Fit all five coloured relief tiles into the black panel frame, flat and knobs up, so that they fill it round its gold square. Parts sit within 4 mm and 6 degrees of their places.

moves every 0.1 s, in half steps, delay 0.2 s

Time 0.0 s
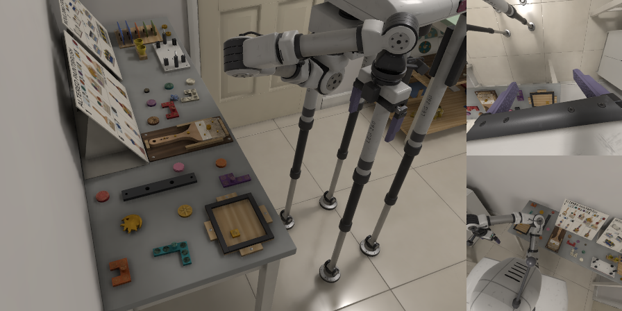C544 R585656433500600500551500414110e509633468

hold
B501502500
B502506499
B504513499
B506520498
B508526498
B510531497
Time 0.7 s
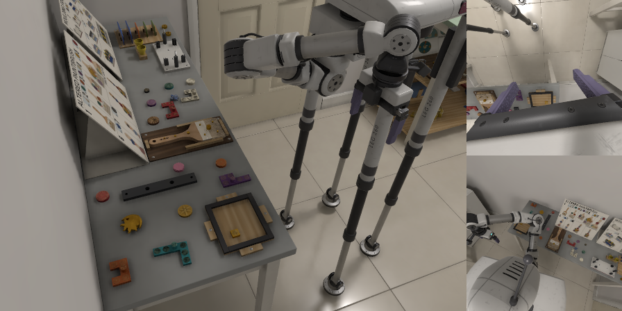C544 R586656430500600500550500414110e510633466

B511535497
B512539496
B513542496
B514543496
B514543496
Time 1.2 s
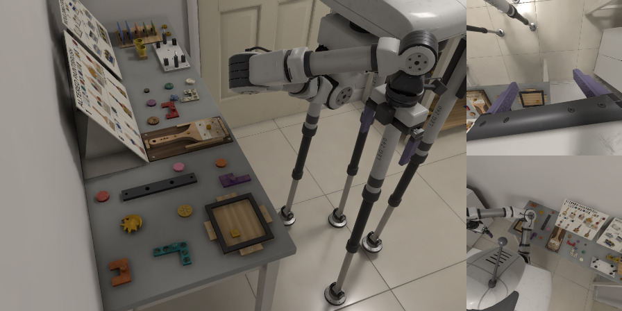C544 R588656412500600500549500413110e512633450

B514543496
B513542496
B513539496
B511535496
B510531497
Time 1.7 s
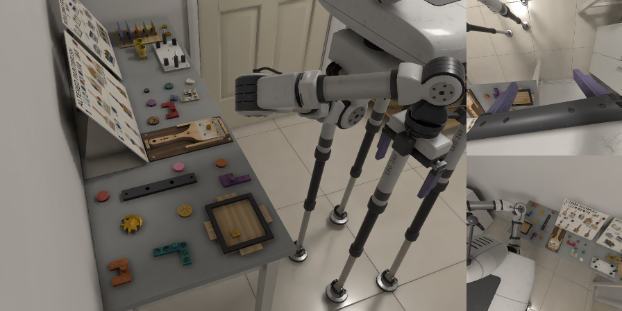C544 R591657390500600500548500412110e516633429

B508526498
B506520498
B504513499
B502506499
hold
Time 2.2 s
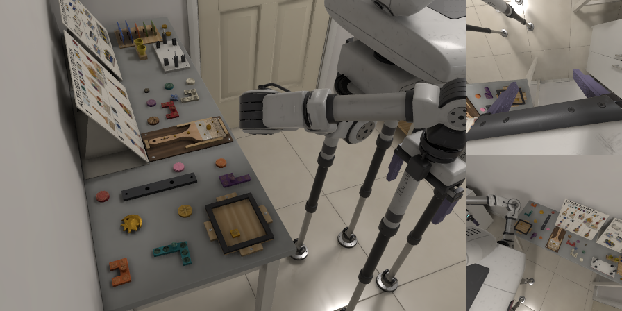C544 R593657376500600500547500412110e518633415

hold
hold
hold
R478508503
R451516507
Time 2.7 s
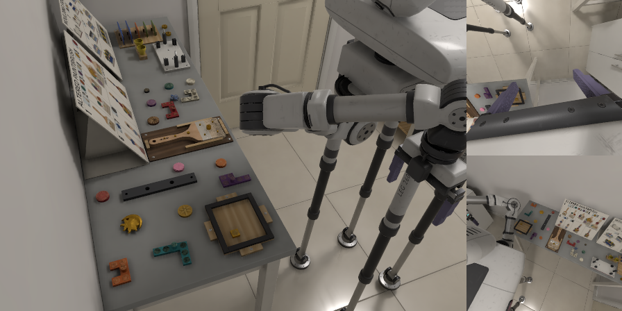C544 R593656376500600500547500412110e518633414

R423524511500502500500
R408528512500502500460e447524578
R397532513500504500460e449508605
R394532516500504500460e456508608
R394534516e465512602
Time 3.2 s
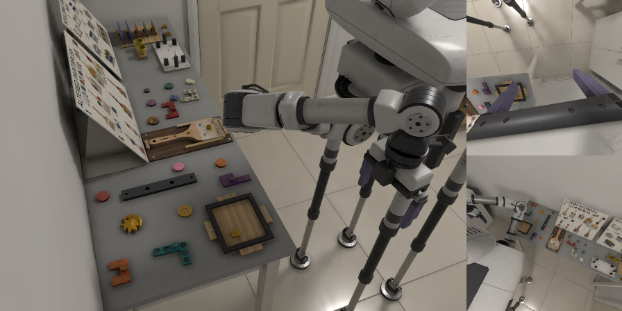C544 R579661377500600500547500412110e509639423

R394534514502502501500e471514596
R394534514501504503460e480508592
R394532514499504502460e486510588
R394532516499504502462e495504587
R394532516500504500500e499504580
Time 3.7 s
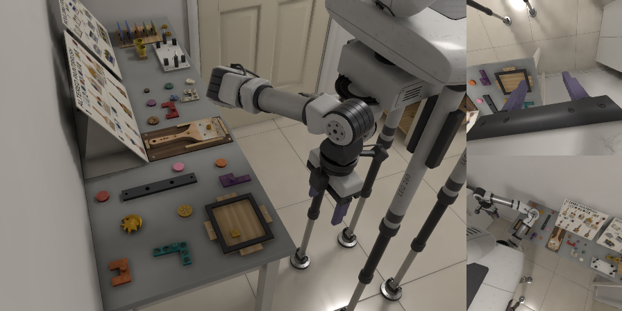C544 R549670381500600500544500410070e500642449

R394534514500504500500e496516564
R394534514500504500500e500510557
R394534514499504502500e504504552
R394532516499504502500e503510543
R394532514499504502500
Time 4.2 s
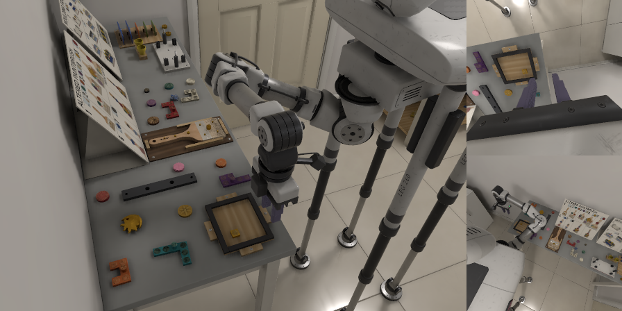C544 R522679384501600500541500409032e499645467

R394534514500504500500
R394534514500504500500e500510519
R394534514501504503500e505494516
R394534514501504503500e503500511
R399538513499504502500
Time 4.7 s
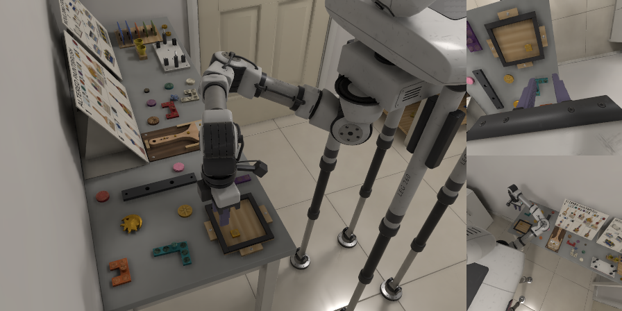C544 R495688388501600500537500407032e499649476

R406554511
R419568509499502502500
R439582505
R460588502499502502500
R480578502
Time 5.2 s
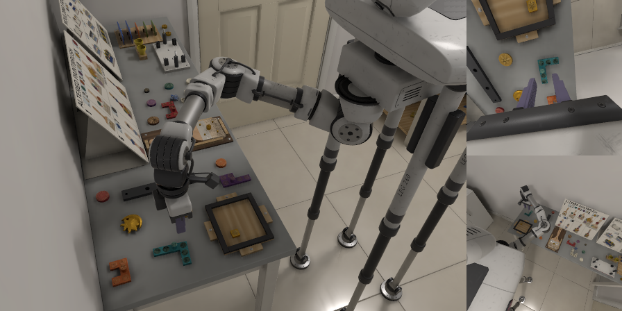C544 R471701391500600500535500406032e498654477

R494558500500502500500
R498536499
R501524498
R500512500
R500506500
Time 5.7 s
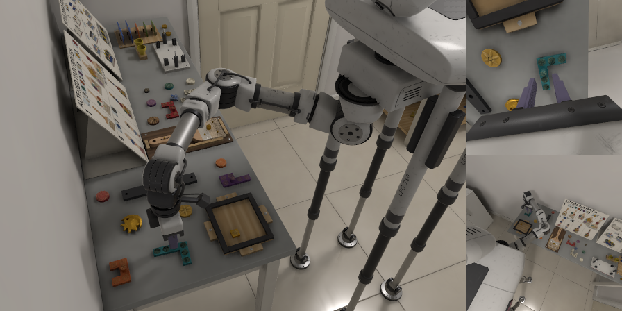C544 R467717391500600500534500406032e496663477

hold
hold
hold
R504510501
R506520502
R503528503
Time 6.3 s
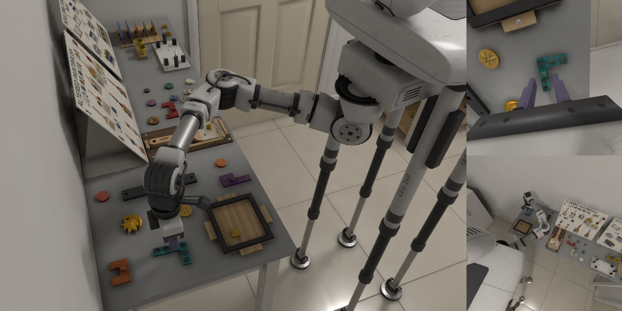C544 R467718391500600500534500406032e496663477

R502526501
R502520501
R500510500
R500504500
hold
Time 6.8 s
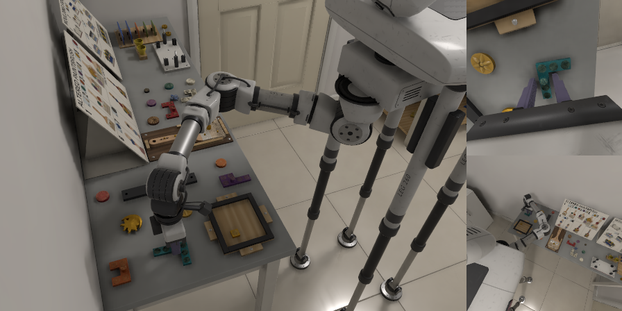C544 R468724391500600500534500406032e496666478

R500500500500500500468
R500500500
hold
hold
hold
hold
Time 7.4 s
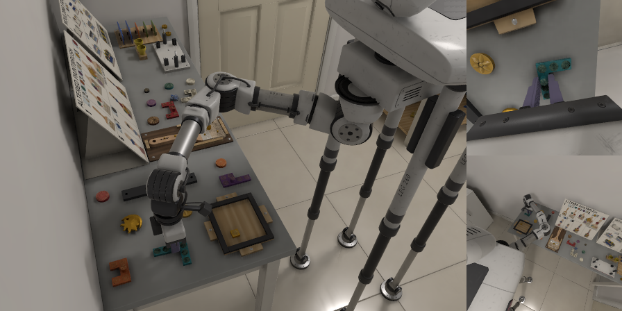C544 R468724392500600500534500406014e496666478

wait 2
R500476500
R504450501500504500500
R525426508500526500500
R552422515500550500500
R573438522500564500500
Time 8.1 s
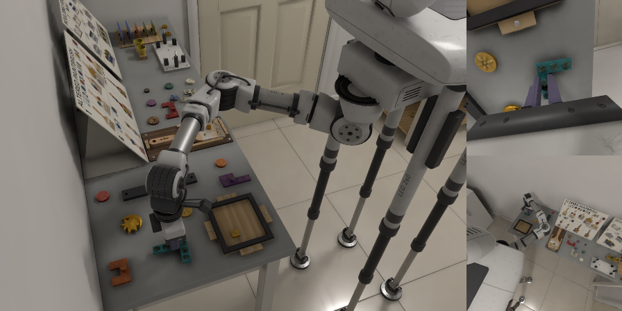C544 R468720391500600500533500406014e496664478

R585464523500568500500
R588486527500570500500
R587494524501572498500
R585500523501572498500
R585500523501570498500
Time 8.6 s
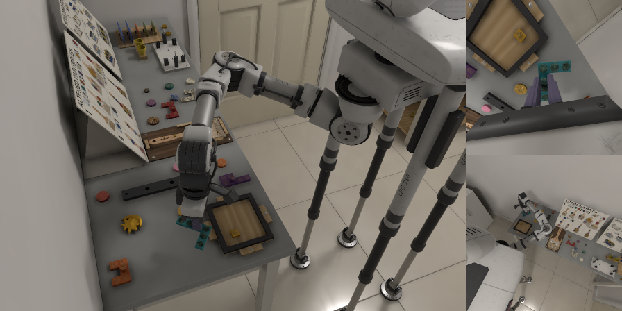C544 R486707397499600500481500402014e500654486

R587502524498570499500
R591504525498570499500
R594514527501568498500
R589522525501560498500e506504519
R563532519501542498500e496526511
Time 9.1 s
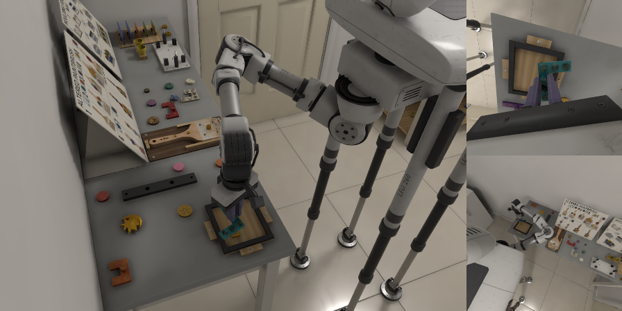C544 R508707403499600500427499432014e506646494

R535538509498524499500e494526506
R513534504500512500500e496514501
R506524502e496508499
R500516500
R498510499
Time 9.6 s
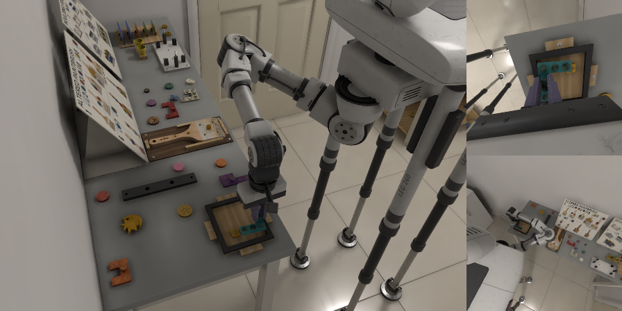C544 R522715408500600500409500459014e506649497

R500506500
hold
hold
hold
R498498499492494498500
